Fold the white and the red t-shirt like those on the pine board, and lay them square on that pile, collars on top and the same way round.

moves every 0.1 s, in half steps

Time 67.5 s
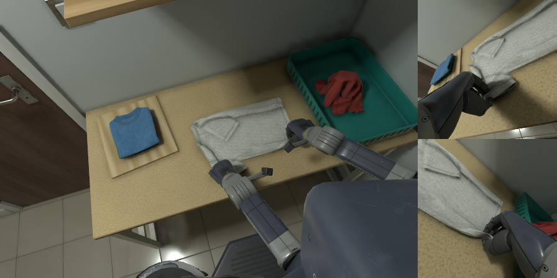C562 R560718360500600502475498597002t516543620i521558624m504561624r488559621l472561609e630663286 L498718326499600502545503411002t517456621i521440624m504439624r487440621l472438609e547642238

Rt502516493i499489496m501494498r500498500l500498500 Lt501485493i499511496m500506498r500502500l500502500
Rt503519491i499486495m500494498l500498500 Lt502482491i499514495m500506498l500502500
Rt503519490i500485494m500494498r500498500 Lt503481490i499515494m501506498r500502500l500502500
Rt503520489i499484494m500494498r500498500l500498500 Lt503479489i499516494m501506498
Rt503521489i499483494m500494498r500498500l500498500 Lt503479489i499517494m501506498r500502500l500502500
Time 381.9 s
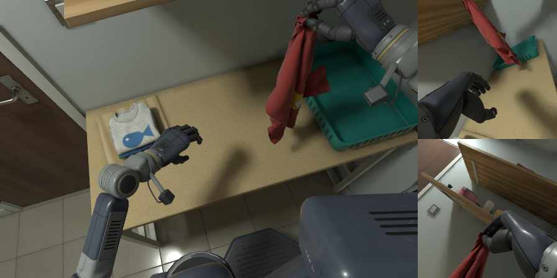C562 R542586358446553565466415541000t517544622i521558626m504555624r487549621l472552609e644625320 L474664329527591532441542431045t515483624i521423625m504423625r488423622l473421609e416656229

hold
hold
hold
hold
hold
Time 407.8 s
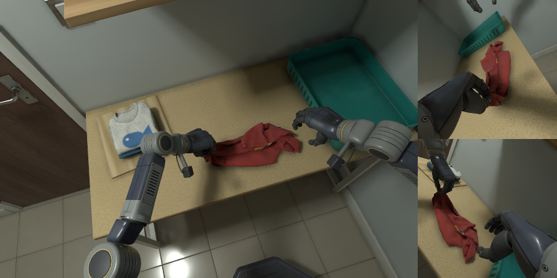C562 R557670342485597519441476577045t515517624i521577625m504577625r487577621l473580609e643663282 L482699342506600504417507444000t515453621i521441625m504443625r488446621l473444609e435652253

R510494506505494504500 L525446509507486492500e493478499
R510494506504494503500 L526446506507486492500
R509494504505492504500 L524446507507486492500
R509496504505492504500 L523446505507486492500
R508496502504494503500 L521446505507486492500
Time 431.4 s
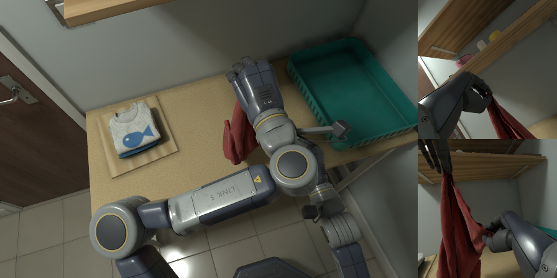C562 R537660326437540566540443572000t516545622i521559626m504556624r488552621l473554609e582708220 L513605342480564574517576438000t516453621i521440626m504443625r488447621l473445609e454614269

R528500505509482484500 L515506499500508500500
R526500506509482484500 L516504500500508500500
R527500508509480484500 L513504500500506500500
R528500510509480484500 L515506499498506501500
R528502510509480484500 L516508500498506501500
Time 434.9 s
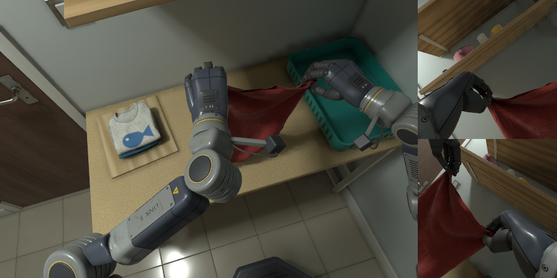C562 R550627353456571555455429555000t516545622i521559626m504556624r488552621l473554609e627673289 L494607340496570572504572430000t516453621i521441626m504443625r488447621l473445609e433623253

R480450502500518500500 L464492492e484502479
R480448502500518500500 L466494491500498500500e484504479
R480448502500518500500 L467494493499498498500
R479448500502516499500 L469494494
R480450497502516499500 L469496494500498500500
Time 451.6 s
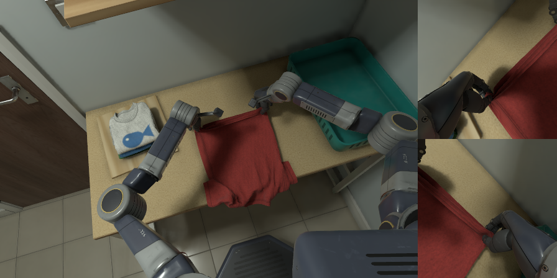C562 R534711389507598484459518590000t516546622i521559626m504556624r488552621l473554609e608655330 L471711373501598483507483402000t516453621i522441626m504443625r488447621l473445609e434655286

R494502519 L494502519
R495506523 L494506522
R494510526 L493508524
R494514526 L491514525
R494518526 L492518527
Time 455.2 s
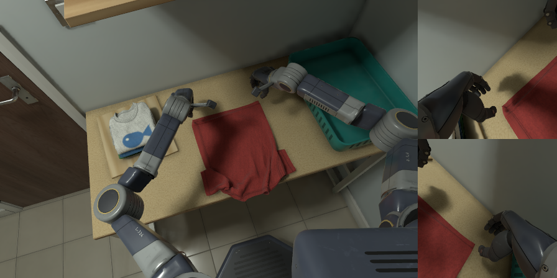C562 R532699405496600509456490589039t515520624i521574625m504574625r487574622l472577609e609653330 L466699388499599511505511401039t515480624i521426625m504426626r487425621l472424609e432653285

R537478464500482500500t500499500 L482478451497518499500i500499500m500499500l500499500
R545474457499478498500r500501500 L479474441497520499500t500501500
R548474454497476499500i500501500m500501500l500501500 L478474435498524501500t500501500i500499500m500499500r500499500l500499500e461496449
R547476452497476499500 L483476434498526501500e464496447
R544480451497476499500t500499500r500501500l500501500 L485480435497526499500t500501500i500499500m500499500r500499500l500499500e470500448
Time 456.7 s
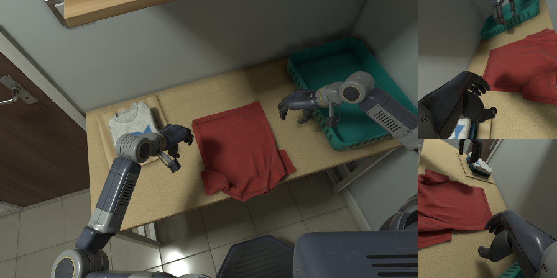C562 R556691367497600503409496541042t514518624i521576625m504575625r487576622l472578609e640657307 L462691343502600504440504420043t515482624i521424625m504424626r487424621l473422609e414656251

R514506451497472499500 L512506448496526502500
R514508451496472497500 L511508449496526502500
R513510449498474496500e511506483 L512510450498526501500
R513512452498474496500e511506483 L513512452498526501500
R511514458499476498500e507506487 L513514457496524502500
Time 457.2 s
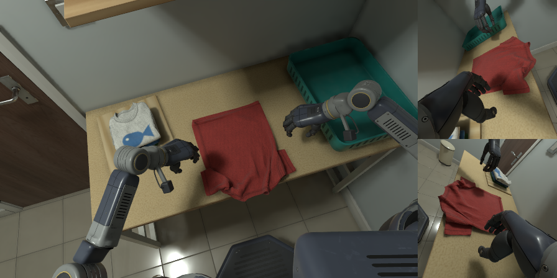C562 R560693352499600501401499514042t514518624i521576625m504575625r487576622l472578609e643660302 L466693328501600502420502440043t515482624i521424625m504424626r487424621l473422609e413659244

R509514463499480498500 L509514463496520502500
R509512470499486498500 L507512471498516501500
R505508479499490498500 L505508479497510499500
hold
L501500497500502500500
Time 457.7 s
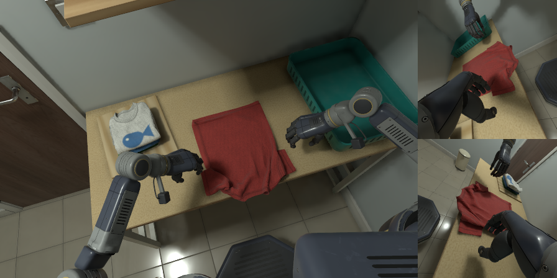C562 R562696346500600500400500501042t514518624i521576625m504575625r487576622l472578609e644661299 L468696321500600500413500450043t515482624i521424625m504424626r487424621l473422609e414661242

hold
hold
R497502490 L511502494
R492506481t501501500r500499500l500499500 L520506491i500501500m500501500
R487512473500498500500t501505500i500498500m500498500 L529512486
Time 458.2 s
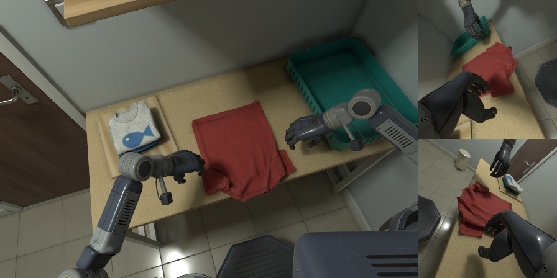C562 R561697344500600500400500501042t515518624i521576625m504575625r487576622l472578609e644662298 L470697320500600500413500451043t515482624i521424625m504424626r487424621l473422609e414662242

R483518468t500502500r500497500l500498500 L539518483i500499500r500501500l500501500e503506501
R482524467t500505500i500497500r500498500l500498500 L542524482t500495500i500502500m500501500
R482528467t500501500i500497500m500498500r500497500l500497500 L541528482500502500500t500498500m500502500r500502500l500502500
R486532469500498500500t500505500 L535532485t500495500i500503500
R489536476t500500501m500498500r500498500l500498500 L527536490t500500501r500502500l500502500
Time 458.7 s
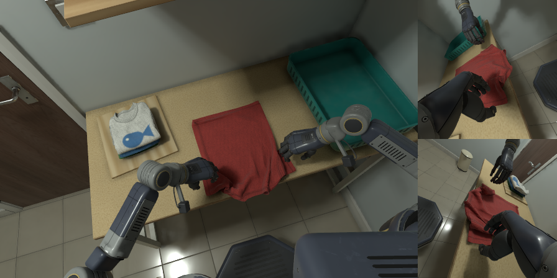C562 R556704335500600500400500500034t515523624i521572625m504573625r487573622l472575609e644667295 L480704316500600500412500452038t515479624i521427625m504426626r487425621l473423609e416665242

R492538486t500504500i500498500e498516488 L516540491t500501500r500501500l500501500
R496540493t500498500i500499500e497514490 L508540493t500501500
R500540496e497516490 L501540497
R502538499 L500536500502502499500
R500530500t500499500 L500528500
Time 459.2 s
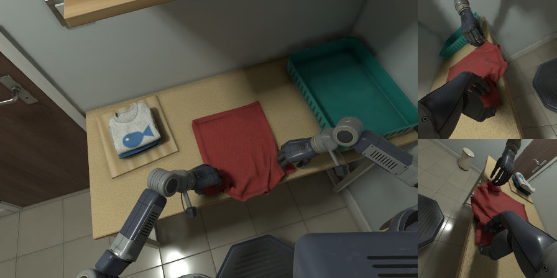C562 R555715334500600500400500499033t515523624i521570625m504571625r487572621l472574609e643672292 L482715315500600500412500452037t515479624i521427625m504427626r487426621l473424609e418671240

R499520498 L501520497
R501508497 L501510497
Ri500501500
L499504498
Rr500497500l500497500 Lr500503500l500503500
Rt500506499i500498500m501499500r500494500l500494500 Lt501492499i500503500m500502500r500506500l500506500
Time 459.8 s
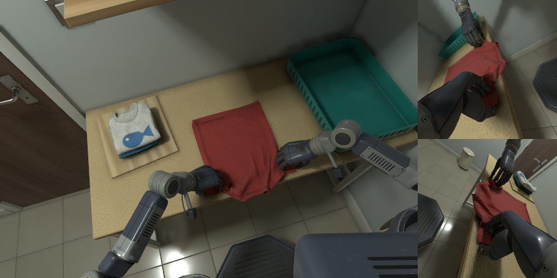C562 R555718334500600500400500499033t515522624i521570625m504571625r487571621l472573609e643673291 L483718315501600501412501452036t515479624i521428625m504427625r487427621l473425609e419673239

Rt500502500m500498500r500498500l500498500 Lt501485497i500507499m500504499
Rt501507499i500497500r500497500l500497500 Lt502480495i500510498m500505499r500504500l500504500
R501502497t500501500m500497500r501500500l501500500 Lt501482495i500510498m500506499r500503500l500503500
Rt500506499i500497500m500498500r500497500l500497500 Li500508498m500505499r500504500l500504500
Rt501514496i500492498m500495499r500497500l500497500 Lt500497500i500504500m500504500r500504500l500504500
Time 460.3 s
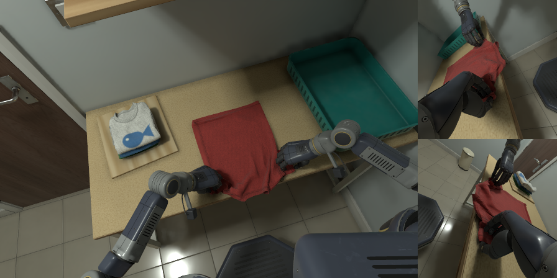C562 R555718334500600500400500499026t515528624i521569625m504569625r488567621l472569609e643673291 L483718315501600501412501452008t517459620i521438623m504433624r487433621l472431609e419673239

Rt502522493i500488497m500493498l500497500 Lt499504502i500500501r500504500l500504500
Rt502519494i500489497r500497500l500497500 Lt499506503r500503500l500503500
Ri500492498m501495499l500497500 Lt499506503m500502501r500503500l500503500
Rt501507498i499494499m501496499r500497500l500497500 Lt500503501
Rm500496500r500497500l500497500 Lt501497499i500502500m500504500r500502500l500502500
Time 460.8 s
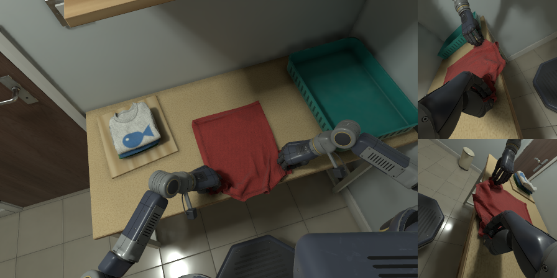C562 R555718334500600500400500499000t516546619i521559623m504562623r488563622l472564609e643673291 L483718315501600500412501452011t515463623i521439624m504435625r487439621l472437609e419673239

Rt501508497i499492498m500496499r500496500l500497500 Lt501493498i500504499m500504499r500502500l500502500
Rt501509497i500491498m500496500l500497500 Lt501487495i500507498m500506498
Rt501510496r500497500l500497500 Lt501486494i500508497m500506498r500502500l500502500
Rt501511496i500490497m500497500r500497500l500497500 Lt501487495i499508498
Rt502512495i500489496m500497499r500497500l500497500
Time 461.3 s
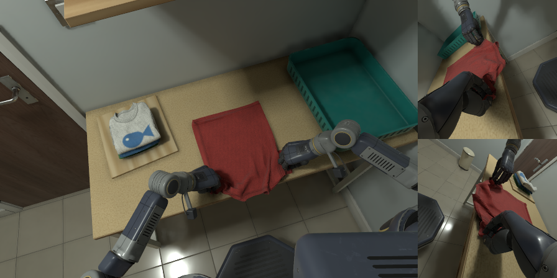C562 R555718334500600500400500499000t516546620i521559624m504557623r488558622l472559609e643673291 L483718315501600500412501452000t516455620i521441624m504441623r488442621l472440609e419673239

Rm500496499 Li499509497m501503499r500501500l500501500
Rt501512495i499488496r500498500 L502500499t502487495i500510497m501504500r500502500l500502500
Rl501499500 Li500511496
Rt501513494 Lt502487494m500504499r500502500l500502500
Ri500487496m500497499r500499500l500498500 Lt502486494i499512496m500504498r500502500l500502500
Rr500499500
hold
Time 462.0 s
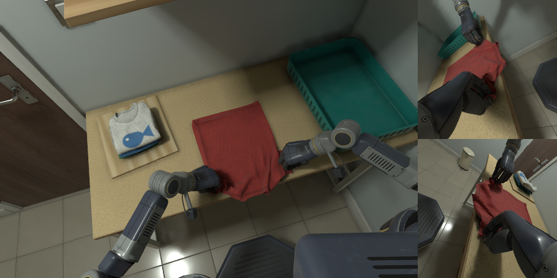C562 R555718334500600500400500499000t516546621i522558625m504555623r488554622l472556609e643673291 L483718315501600500412501452000t515455621i521442625m504443624r488445621l472443609e419673239

Rt502514494i499487495m500496499r500499500 Lm500504499r500501500l500501500
Rr500499500
Rl500499500 Li499513496
Rt502515493i498486495r500499500 Lt502485493m500504498r500501500l500501500
Rr500499500 Lm500505498
Ri499486495 Lt503483493i500513495r500501500l500501500
R502500499r500499500 L499500498
R503496501m501496499 L497494499r500501500l500501500
R504488500t502516493 L496488497i499514495m501505498
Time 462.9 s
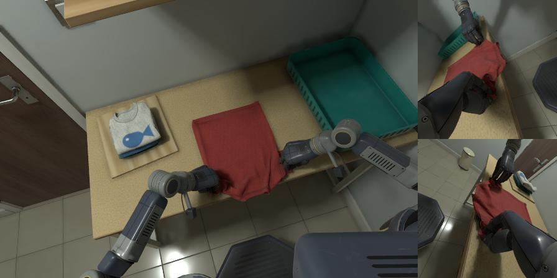C562 R556718334500600500400500499000t516546621i522558625m504554624r488552622l472554609e643673291 L482718315500600500412501452000t516455622i521442625m504445624r488447621l472445609e419672239

R507482501l500499500 L493482495r500501500
R510478501m500496498r500499500 L490478494t502483492
R513478502i498485495 L487478493m500505498r500501500l500501500e492482498
R513484502501500502500i498485494 L484484495
R515492503500500504500i499484494 L481492494501500497500
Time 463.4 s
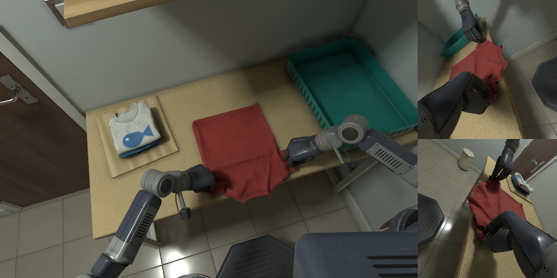C562 R559713335499600500400499499000t516546621i520558626m504554624r488551622l472554609e644671290 L479713314501600500412501453000t515455622i521442626m504445624r488448622l472446609e417669238

R518496504499500507500t502517492m500495498l501499500 L480496493502500495500
R520498503500500509500 L479498491505500493500i499515494
R523500504500500509500 L476500490505500493500
R525502504500500509500r500499500 L475502488504500491500
R524502503500500509500e506504478 L475502491504500491500
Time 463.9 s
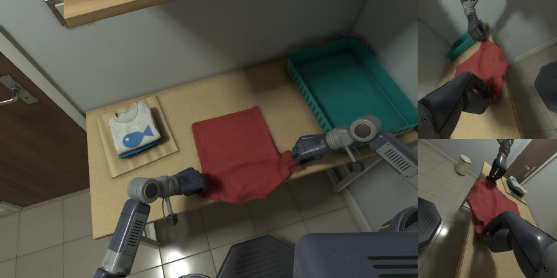C562 R564713336491600500400491499000t516546622i523558626m504554624r488551622l473553609e646673284 L472713312508600504412509453000t515455622i521442626m504445624r488448622l472447609e419672229

R524502503499500507500 L477502492505500493500
R520502503498500505500 L482502492504500495500
R514502501500500504500 L485502492501500497500
R510500501 L488502495499500498500
hold
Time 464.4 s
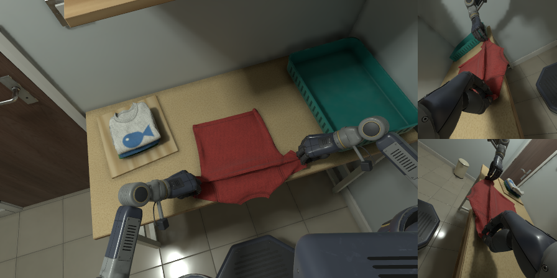C562 R568713337486599500401486499000t516546622i523558626m504554625r488551622l473553609e646674280 L468713311512599506413514453000t515455622i521442626m504445624r487447622l472447609e421674224

R501500497500500500500
R501500497
hold
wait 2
R500506496 L503504496
R501514493 L503508494
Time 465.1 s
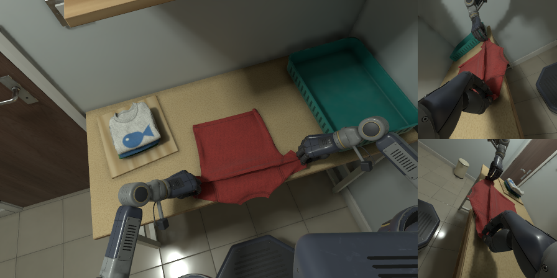C562 R568714337486599500401486499000t516546622i523558626m504554625r488551622l473553609e646675279 L468714311512599506413514453000t515455622i521442626m504445624r487447622l472447609e421674224

R500516491 L504510491e502500492
R500514491 L504510491e502500492
R501508493t501511495i498488495m501497498r500502500l499502500 Le502502495
R501502497t500497500i498496498m500502500r500507500l500506500
R502500499t499488503i499501500m500505501r500507500l500507500
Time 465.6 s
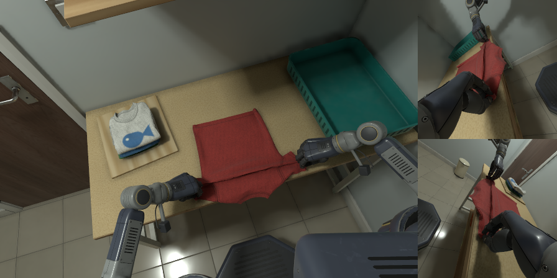C562 R568717335486599500401486499000t516546621i522558626m504555625r488553622l472554609e646676277 L469716310512599506413514453000t515455622i521442626m504445624r487447622l472447609e421675223

R502500499501500502500t499486503i499502500m500506501r500508500l499508500
R504498498t500485503i500506500m500507500r500507500l500507500
R506496499499500503500t500493501i500504500m500504500
R508496498499500503500t500495500i500505500m500505500r500506500l501506500
R508498498m500502500l500504500
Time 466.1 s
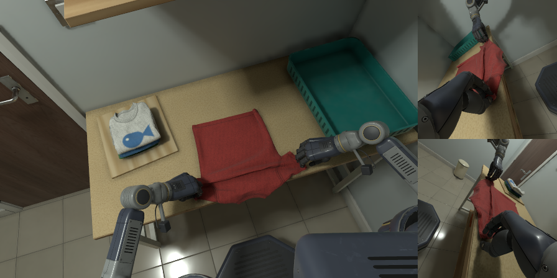C562 R569717336485599500401485499017t515530625i521562625m504563625r488562622l472564609e646676276 L469716310512599506413514453000t515455622i521442626m504445624r487448622l472447609e421675223

R508496498501500502500t500496500i500505500m500504500r500505500l500506500
R509494500499500503500i500503500l500503500
R512490500499500503500t500496500i500504500m500504500r500504500l500504500
R515486503501502502500
R518474504500504500500t500497500i500503500m500503500r500503500l500503500
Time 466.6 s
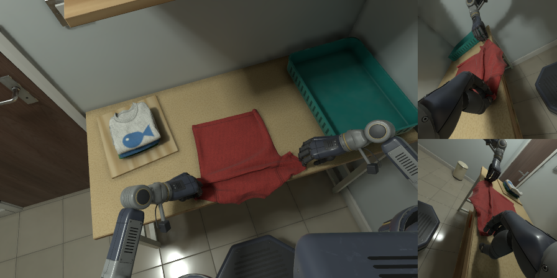C562 R572715336482598500402482500028t515525624i521568626m504569625r488569622l472571609e646676275 L469716310512599506413514453000t515455622i521442626m504445624r487448622l472447609e421675223

R519466506500504500500t500497500i500503500m500503500r500503500l500503500
R513464507502504499500e512480505
R503468505499506498500t500498500i500502500m500502500l500502500e512480509
R498470505499506498500e508482514
R496470509501506497500t500498500i500501500m500501500r500501500l500501500
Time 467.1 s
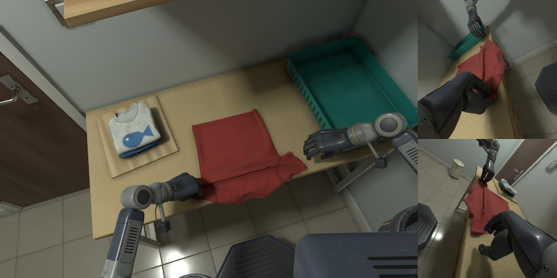C562 R575706338484599500401484505035t515522624i521572626m504572625r488572622l472574609e649671276 L469716310512599506413514453000t515455622i521442626m504445624r487448622l472447609e421675223

R493472513501506497500
R492472515499504498500i500501500m500501500r500501500l500501500
R492472518499504498500r500501500l500501500
R489474522501506497500t500499500i500501500m500501500r500501500l500502500
R487476526501506497500i500501500m500501500r500501500
